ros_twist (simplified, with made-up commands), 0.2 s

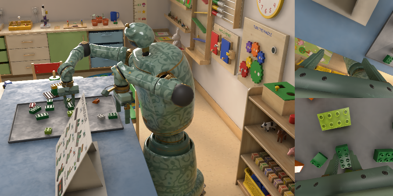R 549 -183 24, 0 0 -100, 100 2 0, 31. L 393 300 163, 0 0 -100, 0 -100 0, 110. Base. Camera 819 1597 893, -35 -83 -43, -92 39 0

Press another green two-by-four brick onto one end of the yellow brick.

right_twist: {linear: {x: -0.002, y: -0.001, z: 0.050}, angular: {x: 0.00, y: 0.00, z: 0.00}}
right_gripper: {position: 0.021}
left_twist: {linear: {x: 0.000, y: 0.000, z: 0.000}, angular: {x: 0.00, y: 0.00, z: 0.00}}
left_gripper: {position: 0.110}
cmd_vel: {linear: {x: 0.000, y: 0.000}, angular: {z: 0.00}}
